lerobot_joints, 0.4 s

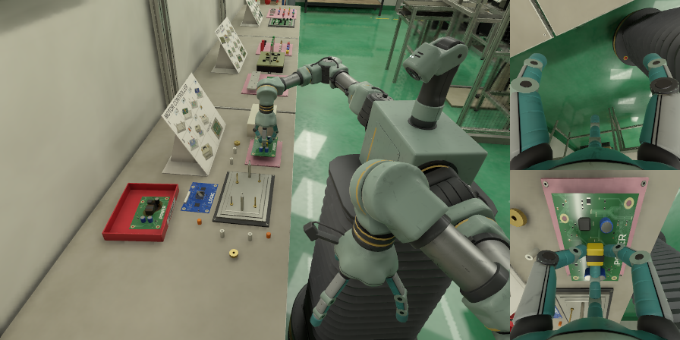R joints 102 84 -111 108 -121 96 35, 374 -491 60, 0 0 -100, -76 65 0, 26, tips 0 -21 146, 18 11 146, -18 10 146. L joints 148 77 -113 121 -119 147 -101, 299 395 311, 0 0 -100, 0 -100 0, 142, tips 0 82 147, 71 -41 147, -71 -41 147. Torso joints 358. Base. Camera 492 703 823, -5 -79 -61, -100 5 1
{"right_j1.pos": 102.0, "right_j2.pos": 83.7, "right_j3.pos": -111.5, "right_j4.pos": 108.0, "right_j5.pos": -120.8, "right_j6.pos": 96.2, "right_j7.pos": 35.3, "right_grip.pos": 18, "right_thumb_x.pos": 0.0, "right_thumb_y.pos": -21.2, "right_thumb_z.pos": 146.2, "right_index_x.pos": 18.3, "right_index_y.pos": 10.9, "right_index_z.pos": 146.0, "right_middle_x.pos": -17.7, "right_middle_y.pos": 10.4, "right_middle_z.pos": 146.2, "left_j1.pos": 148.3, "left_j2.pos": 76.8, "left_j3.pos": -112.6, "left_j4.pos": 121.5, "left_j5.pos": -119.4, "left_j6.pos": 146.7, "left_j7.pos": -101.1, "left_grip.pos": 100, "left_thumb_x.pos": 0.0, "left_thumb_y.pos": 82.0, "left_thumb_z.pos": 146.6, "left_index_x.pos": 71.1, "left_index_y.pos": -41.0, "left_index_z.pos": 146.5, "left_middle_x.pos": -71.1, "left_middle_y.pos": -41.1, "left_middle_z.pos": 146.5, "t1.pos": 357.6, "forward.pos": 0.0, "left.pos": 0.0, "turn_left.pos": 0.0}

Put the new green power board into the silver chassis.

{"right_j1.pos": 109.2, "right_j2.pos": 80.1, "right_j3.pos": -105.7, "right_j4.pos": 111.2, "right_j5.pos": -122.2, "right_j6.pos": 111.8, "right_j7.pos": 34.5, "right_grip.pos": 7, "right_thumb_x.pos": 0.0, "right_thumb_y.pos": -7.2, "right_thumb_z.pos": 139.7, "right_index_x.pos": 0.3, "right_index_y.pos": -0.6, "right_index_z.pos": 136.0, "right_middle_x.pos": 0.4, "right_middle_y.pos": -0.1, "right_middle_z.pos": 136.2, "left_j1.pos": 148.3, "left_j2.pos": 76.7, "left_j3.pos": -112.7, "left_j4.pos": 121.4, "left_j5.pos": -119.4, "left_j6.pos": 146.7, "left_j7.pos": -101.1, "left_grip.pos": 100, "left_thumb_x.pos": 0.0, "left_thumb_y.pos": 82.0, "left_thumb_z.pos": 146.6, "left_index_x.pos": 71.1, "left_index_y.pos": -41.0, "left_index_z.pos": 146.5, "left_middle_x.pos": -71.1, "left_middle_y.pos": -41.1, "left_middle_z.pos": 146.5, "t1.pos": 357.6, "forward.pos": 0.0, "left.pos": 0.0, "turn_left.pos": 0.0}
